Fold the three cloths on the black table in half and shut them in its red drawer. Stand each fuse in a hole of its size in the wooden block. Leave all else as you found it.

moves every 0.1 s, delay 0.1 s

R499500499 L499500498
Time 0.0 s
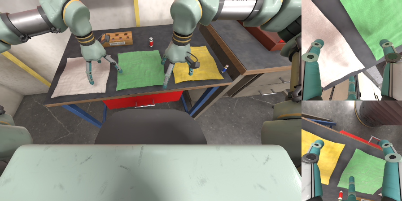C561 R525587335500600500400500500142t500418647i571541647m429541647e591525316 L442593345500600500600500500142t500582647i571459647m429459647e383535301 E500560

B497500501
B488501503
R499499497 B476502506
B464504509
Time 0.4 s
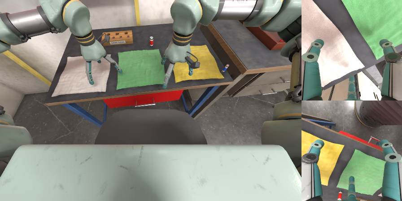C562 R525588333500600499400500499142t500418647i571541647m429541647e591525314 L441594343500600499600500501142t500582647i571459647m429459647e383535299 E500560

B454504512
B445505515
B439505516
B436505517
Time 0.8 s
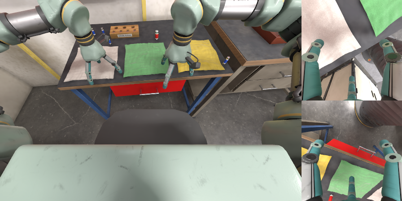C562 R522589330500600500400500500142t500418647i571541647m429541647e589527313 L438595340500600500600500500142t500582647i571459647m429459647e380537301 E500560

B435505517
B435505517
B438505516
B444505515
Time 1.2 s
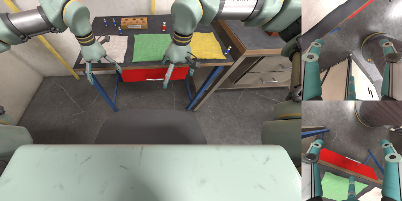C561 R522590339500600500400500499142t500418647i571541647m429541647e588528320 L438596348500600500600500501142t500582647i571459647m429459647e379538305 E500560

L498503503 B450504515
B461503511
B474503507
B486502503
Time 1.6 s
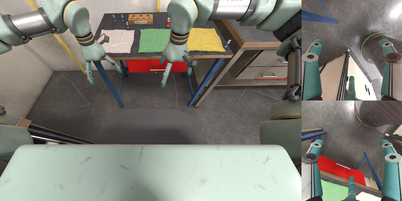C561 R524589335500600500400500500142t500418647i571541647m429541647e588528318 L440596345500600500600500500142t500582647i571459647m429459647e382539304 E500560

hold
hold
hold
hold
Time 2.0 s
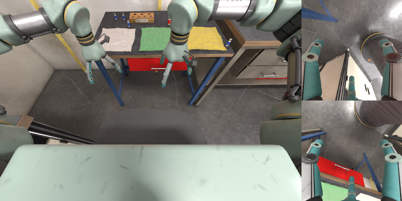C561 R522590338500600500400500501142t500418647i571541647m429541647e585528318 L438596349500600500600500499142t500582647i571459647m429459647e379539306 E500560

hold
hold
hold
hold
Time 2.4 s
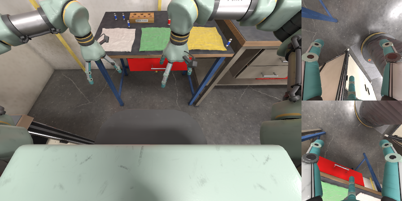C561 R522589337500600500400500501142t500418647i571541647m429541647e585528318 L438595348500600500600500499142t500582647i571459647m429459647e378539306 E500560

R499501499 L499501499 E501500
E514495
E539486
E572474
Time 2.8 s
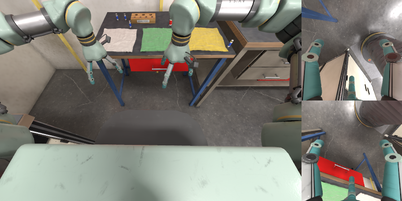C560 R518586340500600500400500500142t500418647i571541647m429541647e582525321 L434593350500600500600500500142t500582647i571459647m429459647e375536307 E502560

E604462
E630452
E646447
E651445
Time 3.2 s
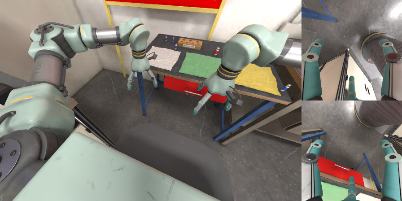C552 R560587317500600500408500539142t500418647i571541647m429541647e611525275 L487593360500600500592500461142t500582647i571459647m429459647e415536343 E527551

E644448
E625454
E597465
E561478
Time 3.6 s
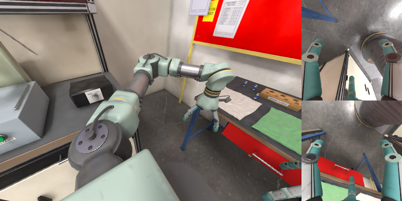C539 R599597265500600500447500585142t500418647i571541647m429541647e617536201 L563603342500600500553500415142t500582647i571459647m429459647e495546369 E561538

hold
hold
hold
hold
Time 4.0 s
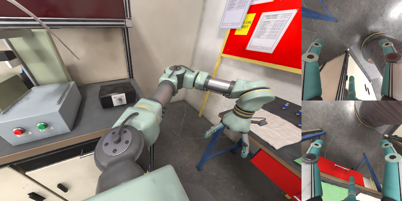C535 R605596243500600500465500594142t500418647i571541647m429541647e610535176 L586603325500600500535500406142t500582647i571459647m429459647e524546365 E570535

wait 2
E499500
E488503
E464510
E432519
E399529
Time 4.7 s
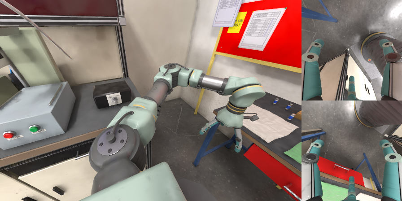C536 R604596247500600500461500592142t500418647i571541647m429541647e612535181 L581602328500600500539500408142t500582647i571459647m429459647e518545366 E565536

E372537
E354542
E349543
E355541
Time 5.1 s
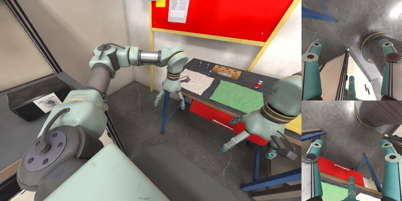C543 R583596292500600500423500564142t500418647i571541647m429541647e621535238 L525603353500600500577500436142t500582647i571459647m429459647e452546357 E535545

E372536
E400529
E435519
hold
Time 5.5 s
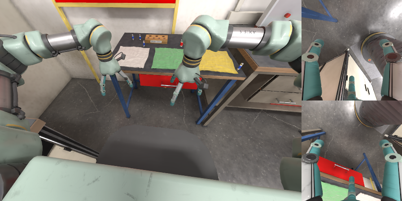C553 R534590334500600500401500511142t500418647i571541647m429541647e596528308 L452596353500600500599500489142t500582647i571459647m429459647e388539317 E507553

hold
hold
hold
hold
hold
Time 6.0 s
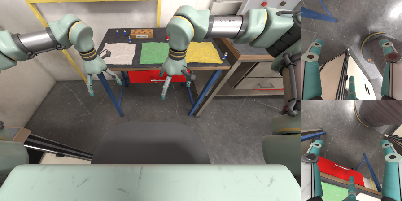C556 R519590338500600500400500499142t500418647i571541647m429541647e583529320 L435596347500600500600500501142t500582647i571459647m429459647e376539304 E500555

hold
R499503499e511507495 L499504499e510501509
R499511499e511514495 L499511499e510508509
R499520499e511523496 L499521499e510518509
R499529500e512530496 L499529500e510524509
R499533500e512534496 L499534500e510528509
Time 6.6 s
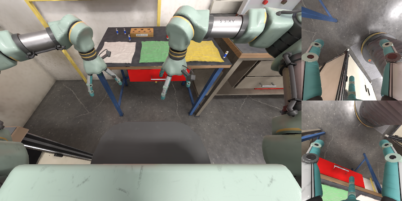C556 R525592333500600500400500500142t500418647i571541647m429541647e589530315 L441599344500600500600500500142t500582647i571459647m429459647e382541300 E500555

R499533499e511535496 L499533500e510528509
R499527499e511531495 L499528499e510526508
R499518499e511523495 L499518499e509518507
hold
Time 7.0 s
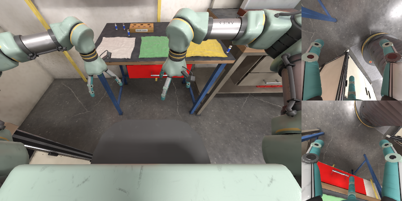C555 R522594337500600500400500500142t500418647i571541647m429541647e586531319 L438600347500600500600500500142t500582647i571459647m429459647e379542304 E500555

hold
hold
hold
R498502501501498499500t500502500i499499500m501499500 L499501499500498500500t500498500i498501500m502501500
R497503503502495498500t500510500i492495500m508495500 L499499499500497500500t500490500i491505500m509505500
